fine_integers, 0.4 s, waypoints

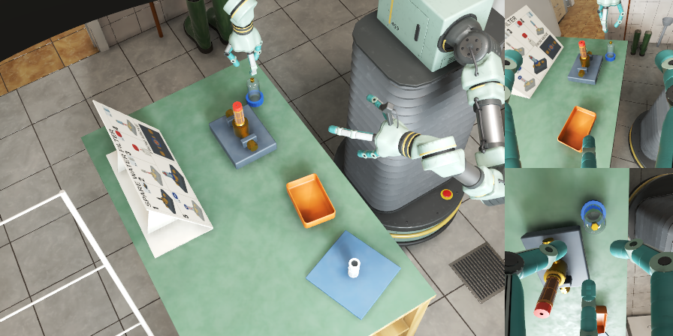R 513 -228 204, 0 0 -100, -78 62 0, 54, tips 0 -35 147, 30 17 147, -30 17 147. L 456 252 378, 29 -88 -39, -83 -43 36, 142, tips 0 82 147, 71 -41 147, -71 -41 147. Camera 1020 938 1603, -20 -50 -84, -87 49 -9
51333,-22756,20420,-13591,28288,6,5383,0,-3529,14655,3020,1701,14695,-3027,1717,14662,45604,25167,37789,19114,-8716,9427,14210,0,8200,14657,7111,-4105,14652,-7109,-4102,14653

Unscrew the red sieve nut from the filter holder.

59241,-14315,22167,-2284,31345,45,5300,0,-3534,14652,3011,1698,14700,-2967,1675,14664,45618,25242,37761,19122,-8707,9443,14210,0,8202,14656,7110,-4105,14652,-7111,-4103,14652
